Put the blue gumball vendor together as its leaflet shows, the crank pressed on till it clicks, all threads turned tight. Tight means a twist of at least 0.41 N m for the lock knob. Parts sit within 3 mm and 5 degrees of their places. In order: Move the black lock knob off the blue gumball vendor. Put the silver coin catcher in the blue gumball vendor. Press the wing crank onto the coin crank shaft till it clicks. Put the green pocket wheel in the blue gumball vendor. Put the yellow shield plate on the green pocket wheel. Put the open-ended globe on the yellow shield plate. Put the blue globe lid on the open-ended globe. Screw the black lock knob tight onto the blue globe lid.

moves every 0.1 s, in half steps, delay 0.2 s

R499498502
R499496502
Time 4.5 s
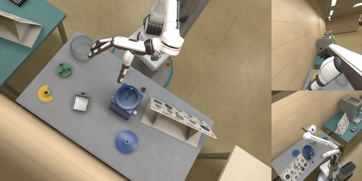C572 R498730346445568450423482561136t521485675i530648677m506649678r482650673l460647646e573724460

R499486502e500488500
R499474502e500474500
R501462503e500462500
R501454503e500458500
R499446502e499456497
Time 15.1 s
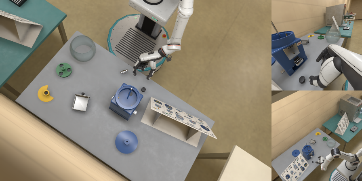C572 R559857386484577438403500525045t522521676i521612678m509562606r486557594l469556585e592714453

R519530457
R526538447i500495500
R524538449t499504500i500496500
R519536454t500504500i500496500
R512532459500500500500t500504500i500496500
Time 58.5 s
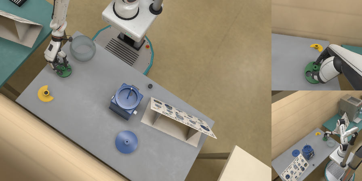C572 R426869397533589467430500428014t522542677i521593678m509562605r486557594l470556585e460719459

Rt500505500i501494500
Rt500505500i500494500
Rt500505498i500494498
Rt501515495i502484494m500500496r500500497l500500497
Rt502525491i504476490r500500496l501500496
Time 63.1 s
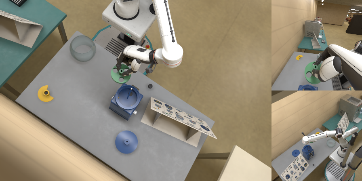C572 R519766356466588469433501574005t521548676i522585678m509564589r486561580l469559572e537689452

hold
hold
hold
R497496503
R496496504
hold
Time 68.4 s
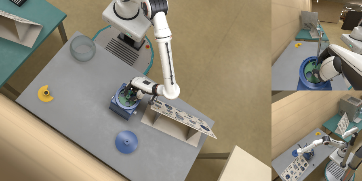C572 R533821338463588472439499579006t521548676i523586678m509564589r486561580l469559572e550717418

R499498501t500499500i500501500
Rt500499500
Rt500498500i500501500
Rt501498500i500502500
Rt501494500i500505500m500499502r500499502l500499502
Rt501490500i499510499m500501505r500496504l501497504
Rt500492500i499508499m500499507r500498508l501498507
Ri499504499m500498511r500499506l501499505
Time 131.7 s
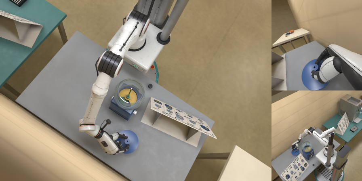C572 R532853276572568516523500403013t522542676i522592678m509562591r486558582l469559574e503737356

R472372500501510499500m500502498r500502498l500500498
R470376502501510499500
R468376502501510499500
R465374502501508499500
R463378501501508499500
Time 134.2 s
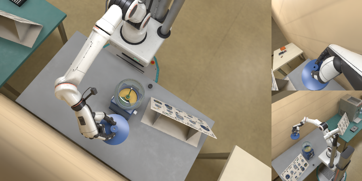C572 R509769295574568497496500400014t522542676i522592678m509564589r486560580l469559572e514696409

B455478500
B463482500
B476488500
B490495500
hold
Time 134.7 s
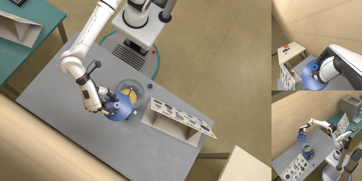C572 R511769316574568496495500400014t522542676i522592678m509564589r486560580l469559572e516696432

hold
hold
hold
R500496506500500500500
R500496503
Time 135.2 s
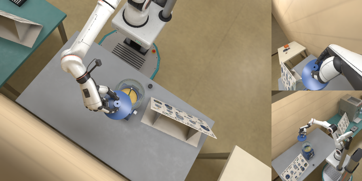C572 R511769315574568497495500400014t522542676i522592678m509564589r486560580l469559572e516696433

hold
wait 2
R517494500
R535494498
R542496502
R534500508
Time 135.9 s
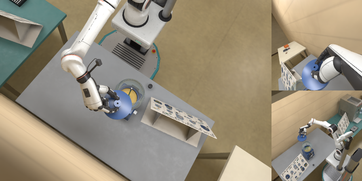C572 R515769315574567497496500400014t522542676i522592678m509564589r486560580l469559572e518696433

R520500508
R506498506
hold
hold
hold
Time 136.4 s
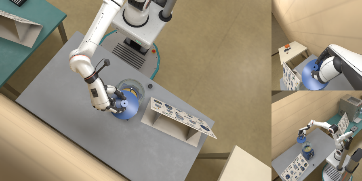C572 R519769316574568497495500400014t522542676i522592678m509564589r486560580l469559572e520694435

hold
hold
R501498504
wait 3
R509496525
R521496548
R525496560
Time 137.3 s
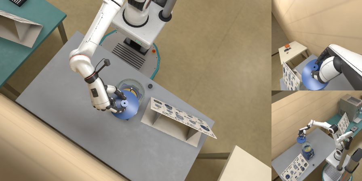C572 R520769316574568497495500400014t522542676i522592678m509564589r486560580l469559572e521693436

R524496559
R525496560
R525496558
R523498551
R519498544500500500500
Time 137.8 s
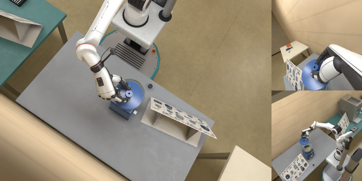C572 R527769333574568496495500400014t522542676i522592678m509564589r486560580l469559572e528687449

R510500527
R503502511501498499500
R499506501
R500506500
R500506503
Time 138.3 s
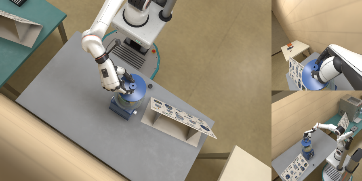C572 R530770338574567496494500400014t522542676i522592678m509564589r486560580l469559572e530686453

R500508503
R500512503
R500514503
R500508503
hold
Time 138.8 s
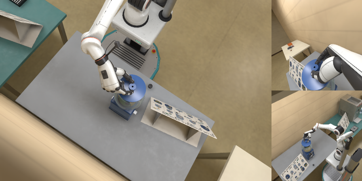C572 R530773338574567496495500400014t522542676i522592678m509564589r486560580l469559572e530686452

R500498503
hold
hold
R500504503
R499510504
R499514504
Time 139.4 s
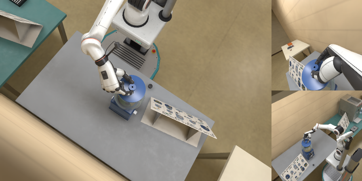C572 R530775338574567496495500400014t522542676i522592678m509564589r486560580l469559572e529686451

R499514504
hold
Rt501531490r499501499
hold
hold
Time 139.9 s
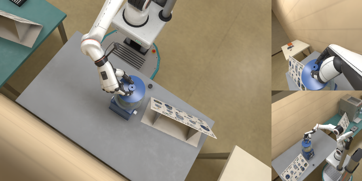C572 R529776339574567496495500400014t523543676i522592678m509564589r486560579l469559572e529686450

R500502503
R501498501
R501498499
hold
R500498503
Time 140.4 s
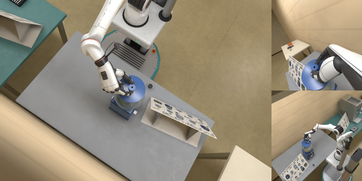C572 R530776338574567496495500400014t522542676i522592678m509564589r485561579l469559572e529687450

R499496507
R499496510
R500498508
hold
R500498503
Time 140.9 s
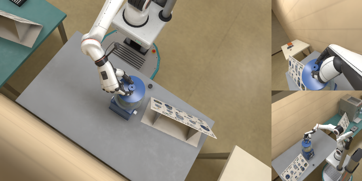C572 R530776339574567496495500400014t521543676i522592678m509564589r485561579l469559572e529686451

R500504503
R500508503
hold
hold
hold
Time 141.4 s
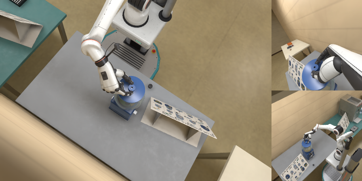C572 R530777339574567496495500400014t521543676i522592678m509564589r485561579l469559572e529687450

R500506503
R499514504
R499518504
R499516504
R499518504
R500516506
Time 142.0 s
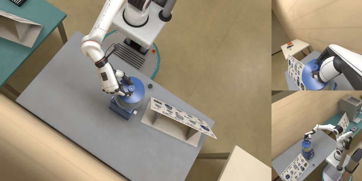C572 R529781339574567496495500400014t521543676i522592678m509564589r485561579l469559572e528687449

R500510506
hold
hold
R499500504t501516496i502484496
R499498504t499500500i500499500
Rt500499500i500501500
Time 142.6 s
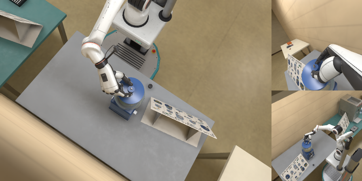C572 R529783339574567496495500400015t522542677i522593678m509564589r485561579l469559572e527688448

R499498504t500499500i500501500
Rt500498500i500501500
Rt500497500i500502500
Rt500491500i500508500m500498506r500498505l501498505
Rt500490500i500510499m500497510l500498504
Ri500506500m500497511r500498510l501498508
Ri500501500m500500509r500499507l501499505
Rm500501506r500500505l501500503
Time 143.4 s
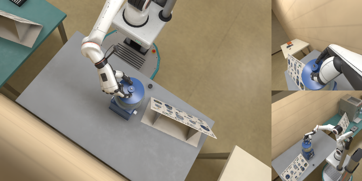C572 R529783339574567496495500400031t521531677i522605678m509561598r485558585l469557577e527687448

R486480503r500500503l501500502
R469458503m499500502r500500503l500500502
R459448505l500500502
R465454505m500500501r500499502l500500502
R477470503
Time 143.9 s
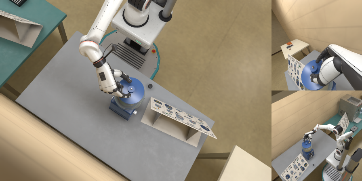C572 R525777339574567496495500400032t521530677i522604678m509562605r486558592l469556582e527687450

R492486503l501499502
hold
hold
hold
hold
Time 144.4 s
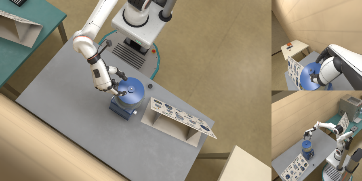C572 R521772339574567496495500400032t521530677i522604678m509562605r486557594l470555585e526687450

hold
Rt500493502i501509502m499500510
Rt500478502i503519502m498510537
Rt500466501i506535500m498546564
Rt500465497i510533497m500576557
Rt500476496m501567531
Ri505510498m502542507
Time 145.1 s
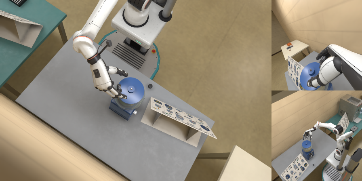C572 R521772339574567496495500400105t521496678i528639679m507605671r486557594l470555585e526687450

Rm501518500
hold
R507498504499496501500t500503501i500492501m500495499
R533496509494484509500t500509501i500486501m500488500
R563496519490472519500t500514501i500486500m500488500
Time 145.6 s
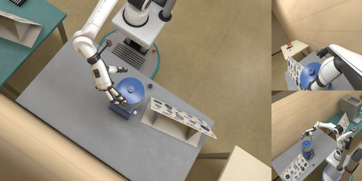C572 R522772340573568498497499400136t521486676i533643678m509644678r486557594l470555585e526687450

R590498534489462526500t500513500i501488500m500487500
R603502546486454529500t500511500i501487500m500488500
R607512556486452529500t500512500i500486500m500488500
R601524559486452529500t500514500i500487500m500488500
R597540561488452527500t500512500i500487500m500488500
